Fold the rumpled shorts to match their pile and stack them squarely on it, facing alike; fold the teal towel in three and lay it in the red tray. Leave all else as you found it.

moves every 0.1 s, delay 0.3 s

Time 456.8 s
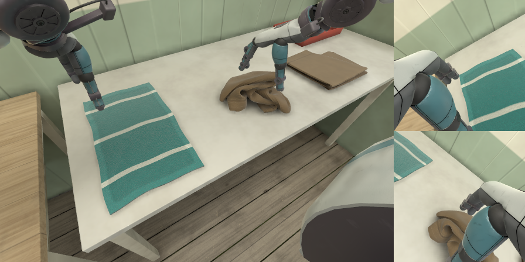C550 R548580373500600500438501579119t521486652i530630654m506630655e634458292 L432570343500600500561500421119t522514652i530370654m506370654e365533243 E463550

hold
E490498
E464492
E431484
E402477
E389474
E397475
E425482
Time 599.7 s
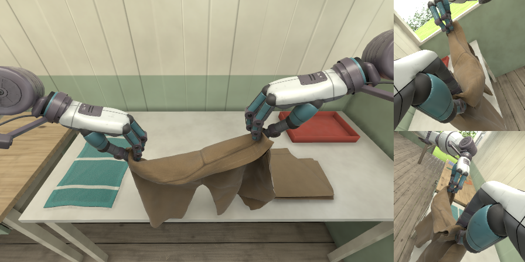C542 R536569324471596504405471515000t517553651i526569654m506571656e660574264 L458586324523597504405523481000t522449651i526428654m506432653e334569253 E500542

R500488499500501501500 L499490499
R500494499 L500495499500500499500
hold
L500500500
hold
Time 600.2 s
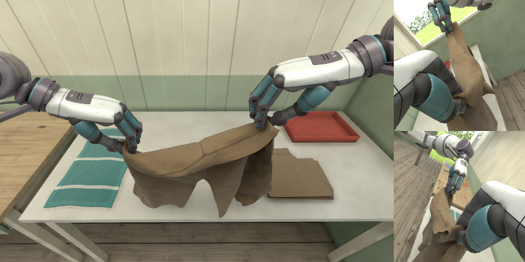C542 R536560323470595505406470516000t517553651i526569654m506571656e659572267 L457578323525597504405525483000t522449651i526428654m506432653e334567253 E500542

hold
hold
hold
hold
R500499500
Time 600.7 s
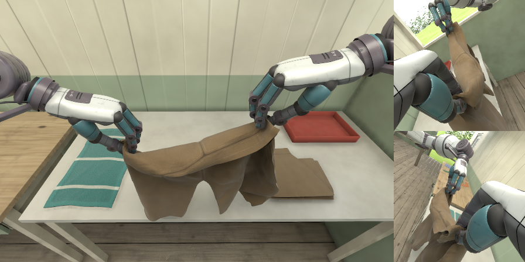C542 R536560323470595505406470516000t517553651i526569654m506571656e659572267 L457578323525597504405526482000t522449651i526428654m506432653e334566253 E500542

hold
E500506
E500522
E500538
E500543
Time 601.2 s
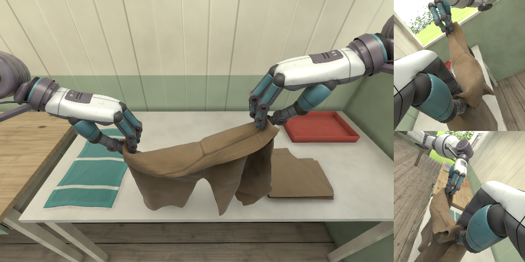C542 R536560323470595505406470516000t517553651i526569654m506571656e659572267 L457578323525597504405526482000t522449651i526428654m506432653e334566253 E500542

E500532
hold
hold
hold
hold
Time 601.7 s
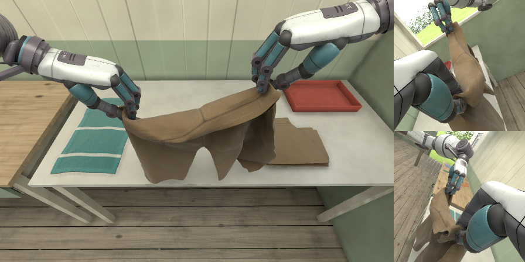C551 R536556325470595505406470516000t517553651i526569654m506571656e659568269 L457575325525597504405526482000t522449651i526428654m506432653e334563255 E500551

hold
hold
hold
hold
hold
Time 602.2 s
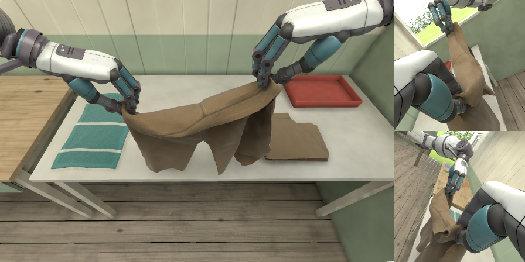C552 R536556325470595505406470516000t517553651i526569654m506571656e659568269 L457575325525597504405526482000t522449651i526428654m506432653e334563255 E500552

hold
hold
hold
hold
hold
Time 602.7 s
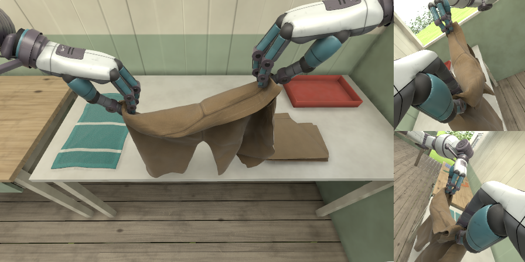C552 R536556325470595505406470516000t517553651i526569654m506571656e659568269 L457575325525597504405526482000t522449651i526428654m506432653e334563255 E500552

hold
hold
hold
hold
hold
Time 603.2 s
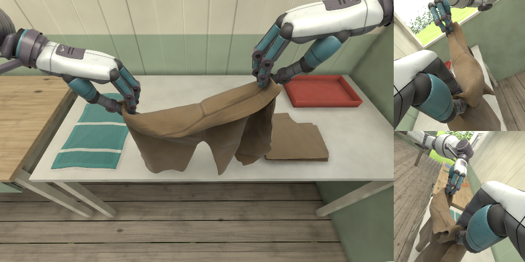C552 R536556325470595505406470516000t517553651i526569654m506571656e659568269 L457575325525597504405526482000t522449651i526428654m506432653e334563255 E500552

hold
hold
hold
hold
hold
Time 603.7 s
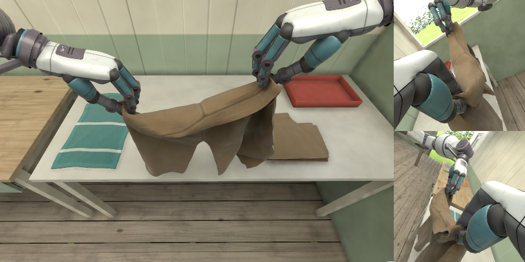C552 R536556325470595505406470516000t517553651i526569654m506571656e659568269 L457575325525597504405526482000t522449651i526428654m506432653e334563255 E500552

hold
hold
hold
hold
hold
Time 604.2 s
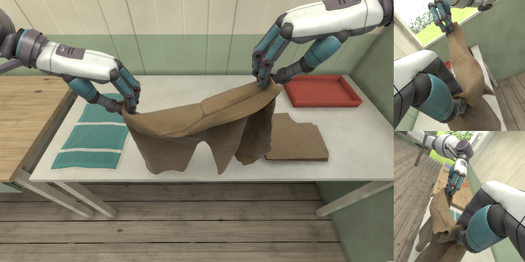C552 R536556325470595505406470516000t517553651i526569654m506571656e659568269 L457575325525597504405526482000t522449651i526428654m506432653e334563255 E500552

hold
hold
hold
hold
hold
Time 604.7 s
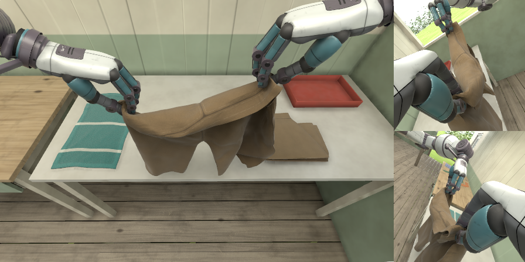C552 R536556325470595505406470516000t517553651i526569654m506571656e659568269 L457575325525597504405526482000t522449651i526428654m506432653e334563255 E500552

hold
hold
hold
hold
hold
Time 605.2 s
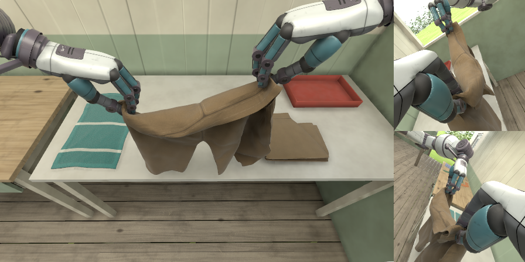C552 R536556325470595505406470516000t517553651i526569654m506571656e659568269 L457575325525597504405526482000t522449651i526428654m506432653e334563255 E500552

hold
hold
hold
hold
hold
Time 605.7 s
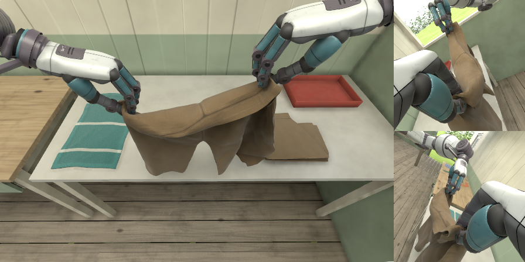C552 R536556325470595505406470516000t517553651i526569654m506571656e659568269 L457575325525597504405526482000t522449651i526428654m506432653e334563255 E500552

hold
hold
hold
hold
hold
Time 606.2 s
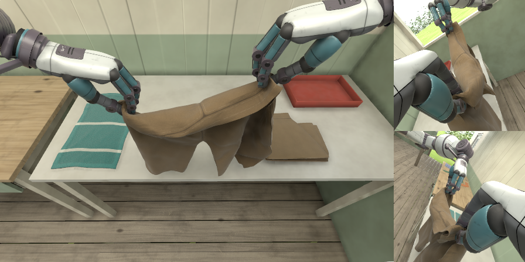C552 R536556325470595505406470516000t517553651i526569654m506571656e659568269 L457575325525597504405526482000t522449651i526428654m506432653e334563255 E500552

hold
hold
hold
hold
hold
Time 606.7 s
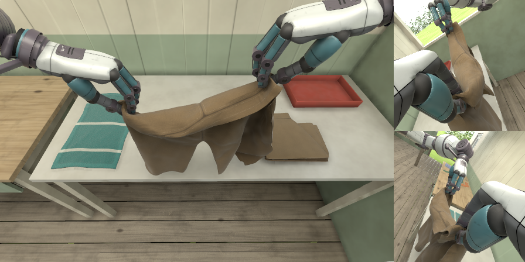C552 R536556325470595505406470516000t517553651i526569654m506571656e659568269 L457575325525597504405526482000t522449651i526428654m506432653e334563255 E500552

hold
hold
hold
hold
hold
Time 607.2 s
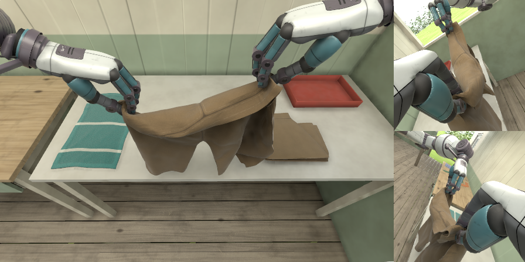C552 R536556325470595505406470516000t517553651i526569654m506571656e659568269 L457575325525597504405526482000t522449651i526428654m506432653e334563255 E500552

hold
hold
hold
hold
hold
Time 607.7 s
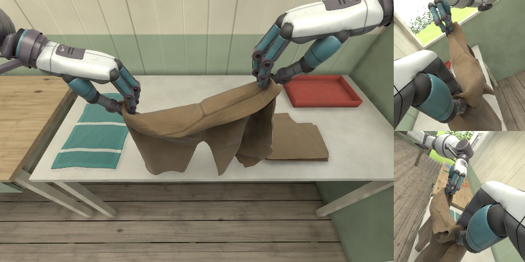C552 R536556325470595505406470516000t517553651i526569654m506571656e659568269 L457575325525597504405526482000t522449651i526428654m506432653e334563255 E500552

hold
hold
hold
hold
hold
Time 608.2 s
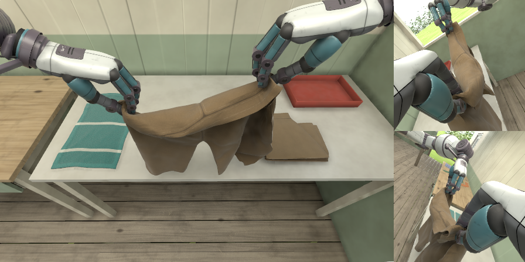C552 R536556325470595505406470516000t517553651i526569654m506571656e659568269 L457575325525597504405526482000t522449651i526428654m506432653e334563255 E500552

hold
hold
hold
hold
hold
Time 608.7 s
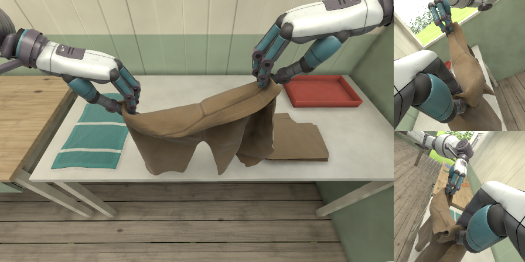C552 R536556325470595505406470516000t517553651i526569654m506571656e659568269 L457575325525597504405526482000t522449651i526428654m506432653e334563255 E500552

hold
hold
hold
hold
hold
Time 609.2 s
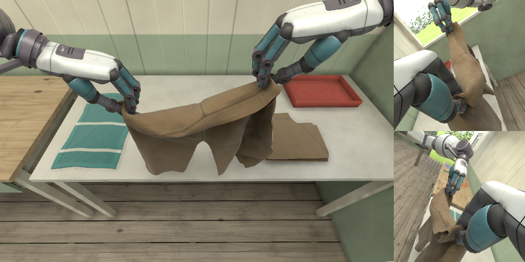C552 R536556325470595505406470516000t517553651i526569654m506571656e659568269 L457575325525597504405526482000t522449651i526428654m506432653e334563255 E500552

hold
hold
hold
hold
hold
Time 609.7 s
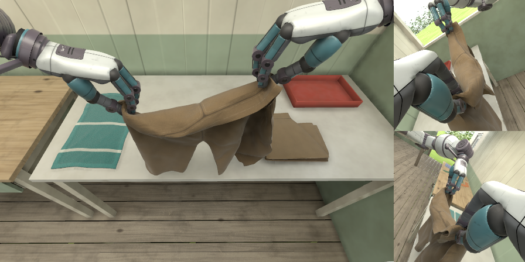C552 R536556325470595505406470516000t517553651i526569654m506571656e659568269 L457575325525597504405526482000t522449651i526428654m506432653e334563255 E500552

hold
hold
hold
hold
hold
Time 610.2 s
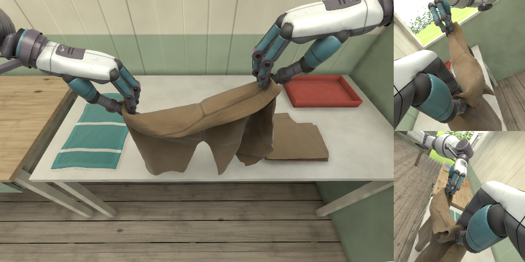C552 R536556325470595505406470516000t517553651i526569654m506571656e659568269 L457575325525597504405526482000t522449651i526428654m506432653e334563255 E500552

hold
hold
hold
hold
hold
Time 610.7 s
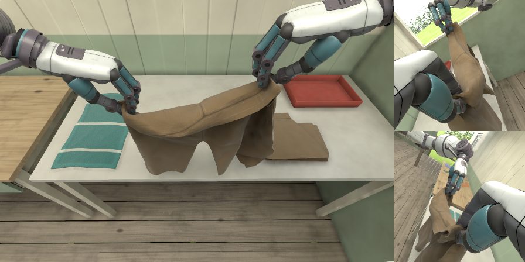C552 R536556325470595505406470516000t517553651i526569654m506571656e659568269 L457575325525597504405526482000t522449651i526428654m506432653e334563255 E500552

hold
hold
hold
hold
hold
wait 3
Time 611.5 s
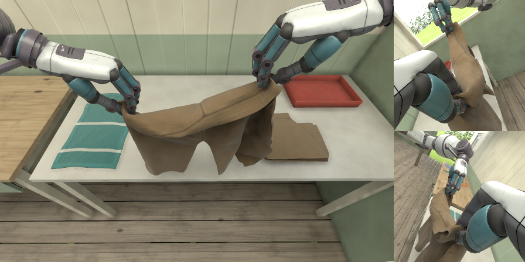C552 R536556325470595505406470516000t517553651i526569654m506571656e659568269 L457575325525597504405526482000t522449651i526428654m506432653e334563255 E500552

R499500494500499500500 L499499494501501500500
R499500487501498500500e504495494 L498500487501503500500
R498501478501496500500e506494490 L496501478500504500500
R497502472500494500500e506495488 L495502471500506500500
R495503467500493500500 L494502466500507500500
R496505466500493500500 L494505465500508500500
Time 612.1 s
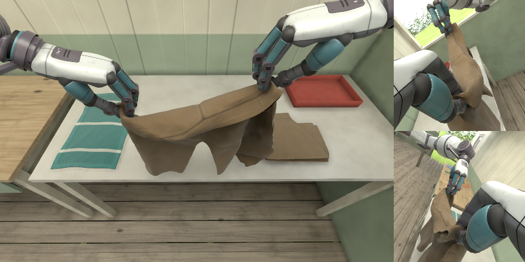C552 R535556321470595505406470514000t517553651i526569654m506571656e660567267 L457575321525597504405526485000t522449651i526428654m506432653e333561252 E500552

R496508469500492500500 L494509469500508500500
R496509475500492500500 L495508476500508500500
R497510486499493500500 L496510485499507500500
R497512494499495500500 L497512493499506500500
R497515500500497500500 L497516498500503501500
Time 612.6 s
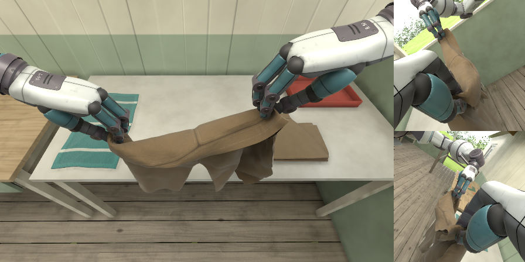C552 R533559306469595502405469502000t517553651i526569654m506571656e663565261 L454578306526597502403526497000t522449651i526428654m506433653e328550239 E500552

R498520500500499499500 L497519500
R498524500 L497524499500500501500
R498528500500500499500 L498528499500500501500
R498532500500500499500 L498532500500500502500
R499535501500500498500 L498534501
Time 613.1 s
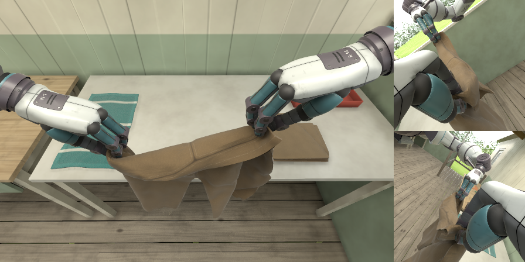C552 R532567302470595499405470496000t517553651i526569654m506571656e663568259 L452586302525597500403525503000t522449651i526428654m506433653e328547235 E500552

R499537502 L498536501
R499537502501500499500e501505490 L498536500500500501500
R499537501501500499500e501505491 L498536500500500502500
R499535500e499507492 L499534500
R499533501500500499500e498509494 L499532500
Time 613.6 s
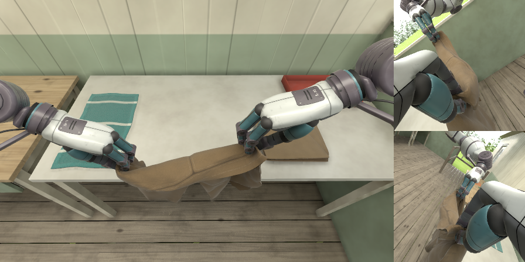C552 R531585303472596499404472496000t517553651i526569654m506571656e663573254 L451603302524597499403524503000t522449651i526428654m506433653e328550234 E500552

R499531502500500498500e498509496 L499529500501500501500
R499528503 L498526500500500502500
R499524504501501499500 L498521502
R499522508501501499500 L499519504500499501500e502507504
R499521512500501499500 L499518507
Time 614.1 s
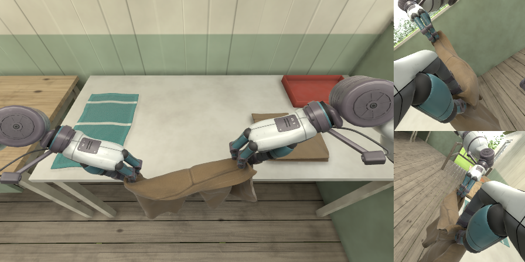C552 R530603304474597499404474496000t517553651i526569654m506571656e663577250 L451620302522598500402522503000t522449651i526428654m506433653e329556235 E500552

R499520517500501499500 L499518511501499501500
R499520522500502498500 L499518514500499501500
R499519525 L499516517500498501500
R499518528501501499500 L499515519
R499518529501501499500 L498515520501499501500
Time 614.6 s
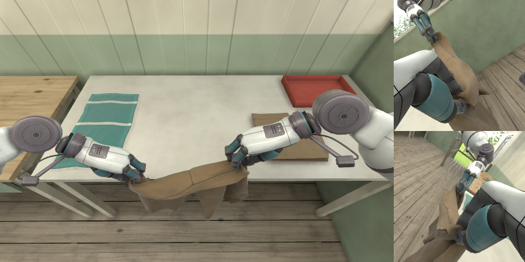C552 R530615310475597499403475498000t517553651i526569654m506571656e660583251 L450631306520598500402520501000t522449651i526428654m506433653e330562237 E500552

R499517531501502499500 L499515521501499501500
R500516532501502499500 L499513522500498501500
R500516532 L499512523500498501500
R500515531500501498500 L499511522
R500514531500502498500 L500511522501499501500
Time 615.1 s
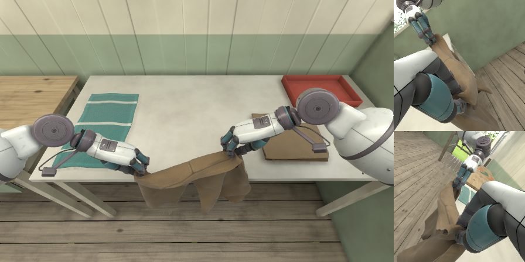C552 R529624325477597500403477500000t517553651i526569654m506571656e654593258 L449639316519598500402519499000t522449651i526428654m506433653e333572242 E500552

R500514529 L500510522
R500514527501502499500 L500509521500498501500
R500512527 L500508521500498501500
R500512527501501499500 L500507522
R500512528501501499500 L500507523501499501500
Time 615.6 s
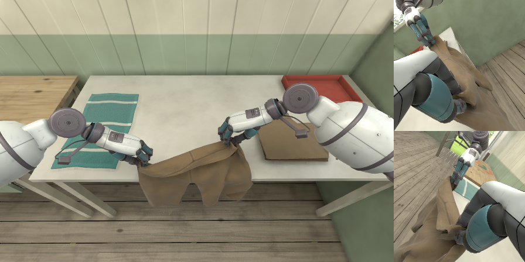C552 R529633341479598500402479503000t517553651i526569654m506571656e646600266 L449645328518598501402518497000t522449651i526428654m506433653e338582248 E500552

R500512529501502499500 L500507525
R500511529 L500507525500499501500
R500511529500502499500 L500506525500498501500
R500510529 L500505526e509507516
R500510529501501499500e488502517 L500506527
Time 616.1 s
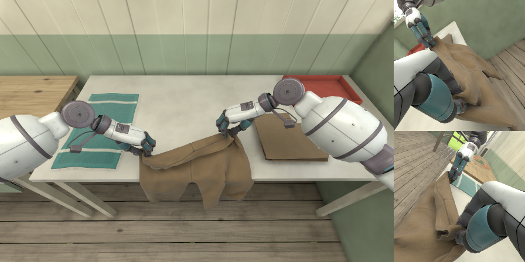C552 R529639355480598501402480505000t517553651i526569654m506571656e639605273 L449649340516599501402516494000t522449651i526428654m506433653e343589255 E500552

R500510529501501499500 L499505527500499501500
R500509530501502499500 L500505527500498501500
R500509530501502499500 L500504528501498501500
R500509530 L500505528501499501500
R500508530500501499500 L500504528501499501500
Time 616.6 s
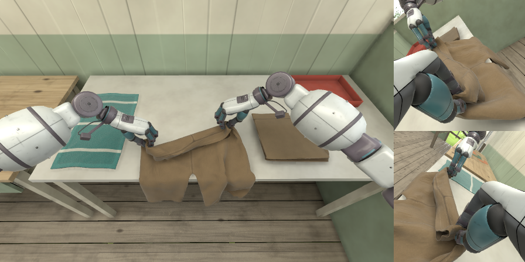C552 R529645370481598501402481507000t517553651i526569654m506571656e632607282 L449651353515599501402515492000t522449651i526428654m506433653e348594263 E500552

R500508530500502499500 L500505527
R500508530 L500504527500499501500
R500507529501501499500 L500504527
R500507529501501499500 L500504528501499500500
R500507530501501499500 L500505528501499500500
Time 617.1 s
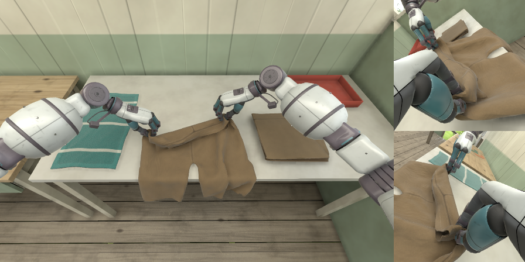C552 R528649386482598501402482510000t517553651i526569654m506571656e623608291 L449654367514599502402514490000t522449651i526428654m506433653e355598272 E500552

R500508530501501498500 L499504529e514500519
R500506531501501498500 L500503530500499501500
R500506530 L500503529
R500507530500501499500 L500504528500499500500
R501506530 L500503530501499500500
